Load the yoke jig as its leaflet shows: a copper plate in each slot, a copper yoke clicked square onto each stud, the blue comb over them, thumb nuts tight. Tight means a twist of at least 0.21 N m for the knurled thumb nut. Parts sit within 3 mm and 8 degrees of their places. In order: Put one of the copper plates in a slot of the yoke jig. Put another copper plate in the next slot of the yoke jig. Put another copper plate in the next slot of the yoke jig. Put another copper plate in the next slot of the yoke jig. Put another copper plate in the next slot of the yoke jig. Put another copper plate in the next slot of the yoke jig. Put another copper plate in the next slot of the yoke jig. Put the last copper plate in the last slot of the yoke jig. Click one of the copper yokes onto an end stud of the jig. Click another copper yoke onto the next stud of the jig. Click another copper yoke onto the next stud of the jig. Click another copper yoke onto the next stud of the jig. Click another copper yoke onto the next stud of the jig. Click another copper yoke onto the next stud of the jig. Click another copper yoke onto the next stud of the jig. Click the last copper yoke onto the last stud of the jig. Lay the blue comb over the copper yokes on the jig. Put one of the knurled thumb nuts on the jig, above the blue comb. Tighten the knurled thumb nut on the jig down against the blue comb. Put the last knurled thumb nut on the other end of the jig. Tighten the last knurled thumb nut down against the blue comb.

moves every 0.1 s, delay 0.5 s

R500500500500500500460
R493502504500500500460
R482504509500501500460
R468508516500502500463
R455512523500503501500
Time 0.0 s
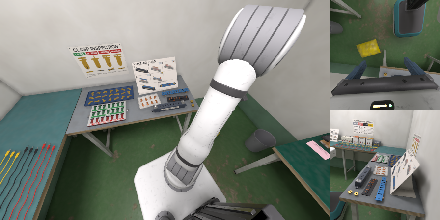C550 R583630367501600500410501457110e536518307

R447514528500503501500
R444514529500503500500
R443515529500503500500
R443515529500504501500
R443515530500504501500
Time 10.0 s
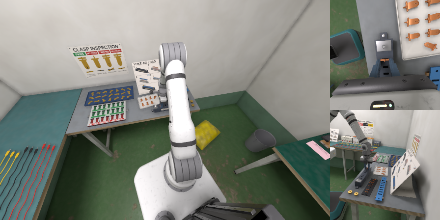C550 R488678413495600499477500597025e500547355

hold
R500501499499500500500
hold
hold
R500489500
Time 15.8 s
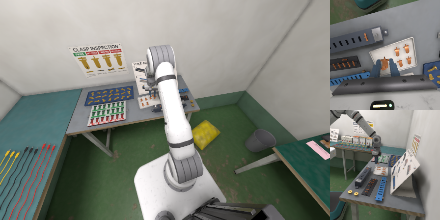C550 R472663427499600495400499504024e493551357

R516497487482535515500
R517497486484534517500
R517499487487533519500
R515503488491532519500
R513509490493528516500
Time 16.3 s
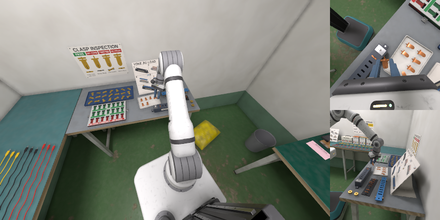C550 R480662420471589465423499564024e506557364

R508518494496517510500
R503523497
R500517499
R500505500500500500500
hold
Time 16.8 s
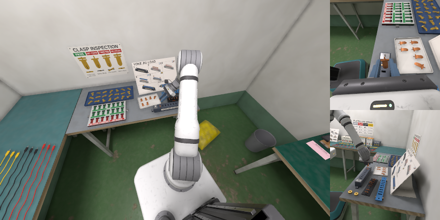C550 R488663413427565479472500596024e524557364

hold
R500505500
R501510500
R503511501501500497500
R506508502502500493500
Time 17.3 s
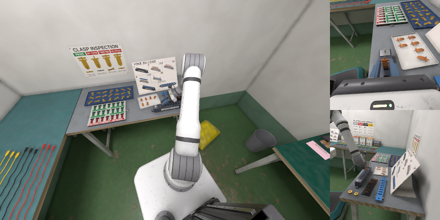C550 R489670413423561482478500597024e526561366

R508505501502500491500
R509504501503500489496
R507503502503500486508
R503503501503500484500
R502502500504500482500
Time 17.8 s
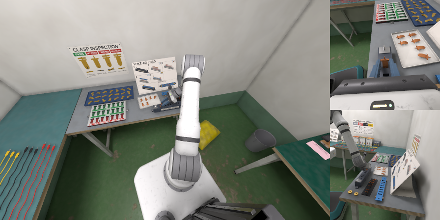C550 R490674413426565483477500597025e526562367

R502502500504500482500
R502502500504499482500
R502502500504499483500
R502503500504500483500
R502503499504500482500
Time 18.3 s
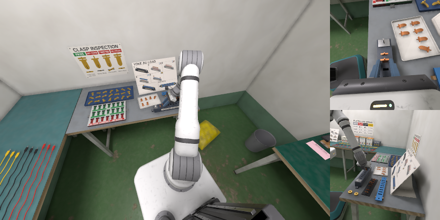C550 R493676414445583487478500597025e521555363

R501503499504500482500
R501503499504500483500
R501502499503500484500
R501502499502500486500
R501502499502500491500
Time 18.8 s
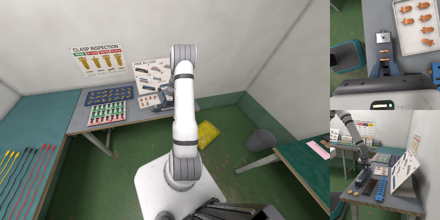C550 R494677414474596494477500597025e511549358

hold
hold
hold
R501500499499500500510
hold
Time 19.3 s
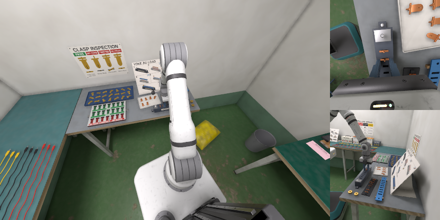C550 R494678414500600501478499597025e503547356

hold
hold
hold
hold
hold
R499489500500499500500
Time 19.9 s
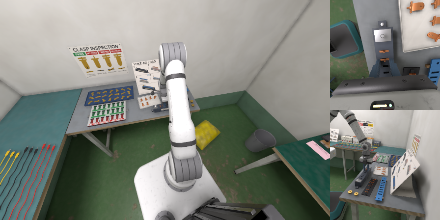C550 R494678414500600500477500597034e503547356

R497478501500497500496
R490473503501489499500
R482477506501479498500
R475486509501472497500
R472495511502468496500
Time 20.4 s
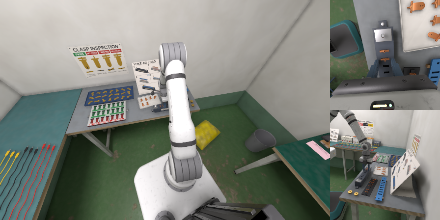C550 R494677414500600500477500597035e503546355

R471500511503465496500
R470501511504465497500
R470500510504465498500
R471500510504466498500
R471500511504466498500
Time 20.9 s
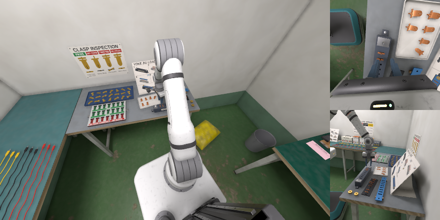C550 R484667418504600503441500581030e497543351

R470500511505466499500
R471502511505466500500
R473506510505468500500
R480520507503476500500
R488532504502486501500
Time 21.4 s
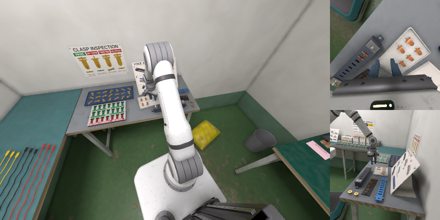C550 R468667424504599513404500528030e489546351

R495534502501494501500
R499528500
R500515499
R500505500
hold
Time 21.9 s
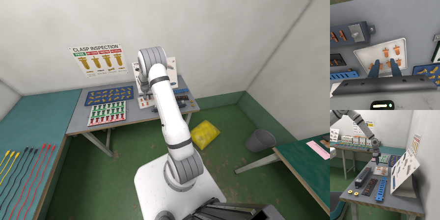C550 R456675428496598520402500480030e484553355

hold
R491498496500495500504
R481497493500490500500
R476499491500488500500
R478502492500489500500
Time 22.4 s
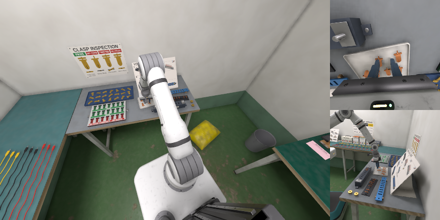C550 R455683428495598520402500479030e482557358

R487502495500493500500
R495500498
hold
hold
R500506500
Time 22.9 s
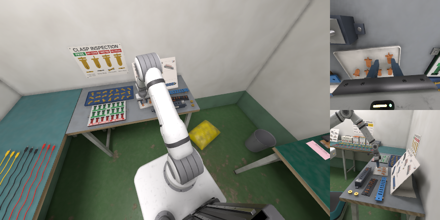C550 R447683425493598520407500464034e478558356

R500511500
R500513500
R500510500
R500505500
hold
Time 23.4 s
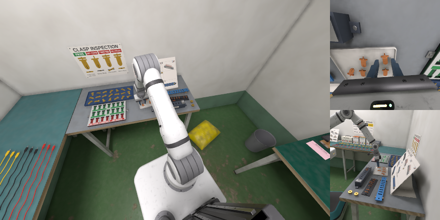C550 R445684425492598519408500462034e478558357

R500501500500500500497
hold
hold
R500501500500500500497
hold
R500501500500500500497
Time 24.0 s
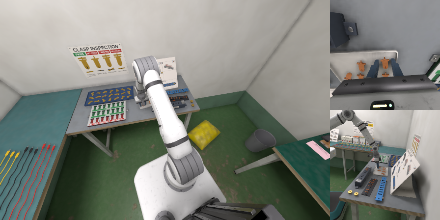C550 R445688425492598519408500462034e477561358

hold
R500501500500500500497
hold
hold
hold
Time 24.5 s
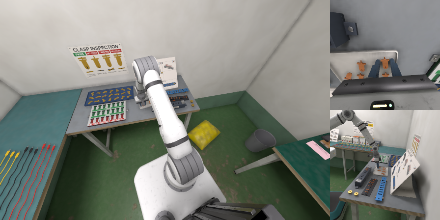C550 R445688425492598519408500462026e477561358

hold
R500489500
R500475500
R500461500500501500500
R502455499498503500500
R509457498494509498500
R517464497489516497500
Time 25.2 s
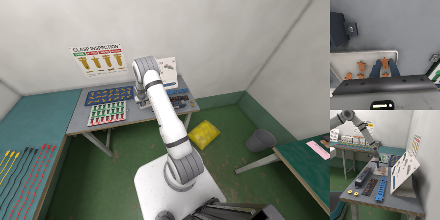C550 R445687424492598519408500461025e477560357

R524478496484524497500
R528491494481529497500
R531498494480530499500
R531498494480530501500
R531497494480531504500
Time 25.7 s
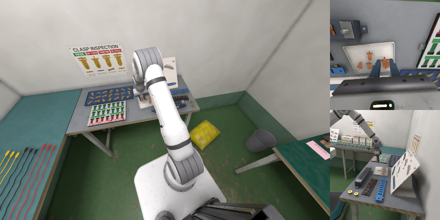C550 R449665424496599512403500474025e482549351

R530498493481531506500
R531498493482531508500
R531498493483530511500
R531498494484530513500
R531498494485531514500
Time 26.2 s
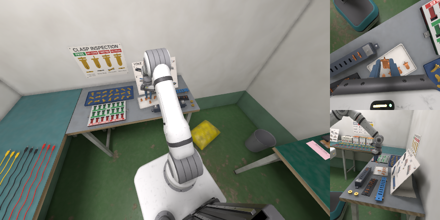C550 R465662420493597478405500530025e492554359

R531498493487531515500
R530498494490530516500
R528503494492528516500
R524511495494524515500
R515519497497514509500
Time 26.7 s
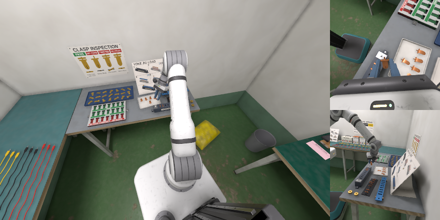C550 R482662417456582464436500577025e511557364

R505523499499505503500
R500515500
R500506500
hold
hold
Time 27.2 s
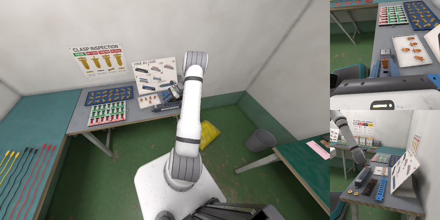C550 R495666414424562481476500597025e529560365

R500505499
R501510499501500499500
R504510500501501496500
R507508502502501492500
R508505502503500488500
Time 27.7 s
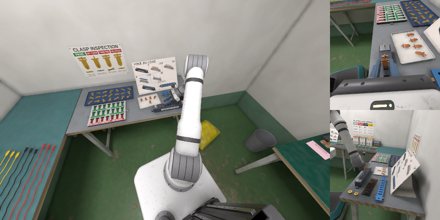C550 R495670414423562482477500597025e530562366

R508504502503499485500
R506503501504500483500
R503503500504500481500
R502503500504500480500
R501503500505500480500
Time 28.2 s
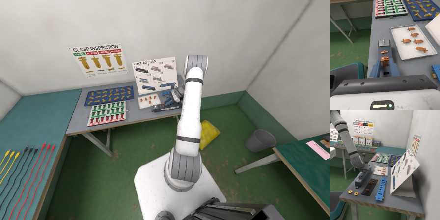C550 R497674415430570484478500597025e529561366

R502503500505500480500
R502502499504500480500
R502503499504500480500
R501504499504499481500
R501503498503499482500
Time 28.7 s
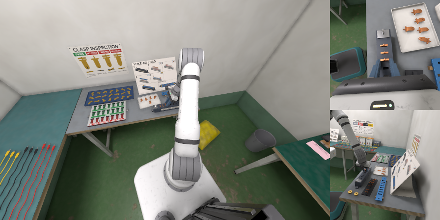C550 R499676415458590491478500597025e520552361

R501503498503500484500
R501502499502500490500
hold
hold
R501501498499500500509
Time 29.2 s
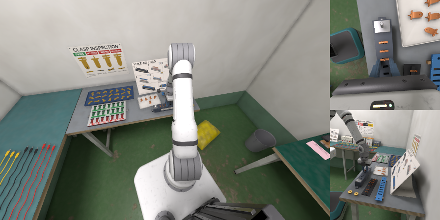C550 R500677415492600498477500597025e509548357

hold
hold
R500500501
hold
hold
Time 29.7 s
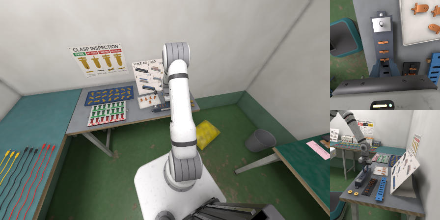C550 R500678415500600501477500597025e506547356

hold
R500489500
R498478501500498500500
R491473504501489499500
R482476508501480498500
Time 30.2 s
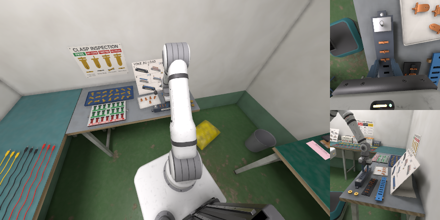C550 R500678415500600500477500597034e506548357

R475486511501473496500
R472495513502468496500
R470500514503466497500
R470500514504466497500
R470500513504466497500
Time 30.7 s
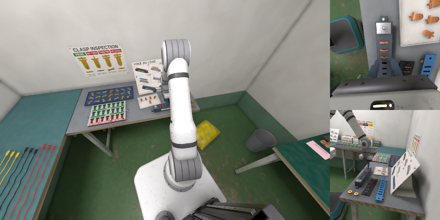C550 R496668417502600501463500593034e504543352

R470500513504466498500
R470500514504467499500
R471500514505467499500
R471503513505467499500
R473507512505469500500
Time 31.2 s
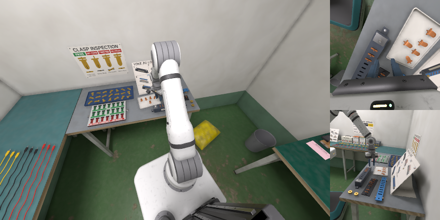C550 R480667424506599509416500554034e495546353

R480520509503477500500
R489532505502486500500
R495534503501494501500
R499527501
R501515499
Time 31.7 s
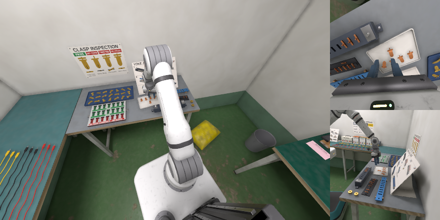C550 R465668431499598519400500496034e488550354

R500505499
hold
hold
R500506500500499500500
R501511500
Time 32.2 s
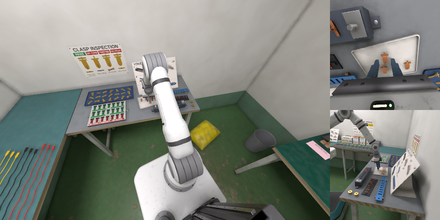C550 R461683433496598520401500483034e486559360

R501513500
R500510500
R500506499
hold
hold
R500501500500500500497
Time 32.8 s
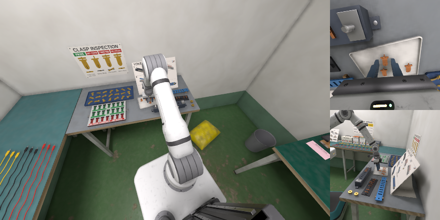C550 R462686433496598520402500482034e485561361

hold
hold
R500501500500500500497
hold
R500501500500500500497
hold
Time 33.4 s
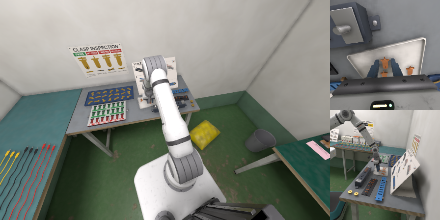C550 R461688433496598521402500482033e485562362

R500501500500500500497
hold
hold
hold
hold
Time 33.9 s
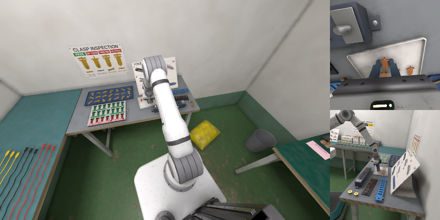C550 R462688433496598521402500482025e485562362

R500488500
R500474500
R500460499499501500500
R502454498498503500500
R509457496493510499500
R516465493486518499500
R522480491481525501500
R526492489478529502500
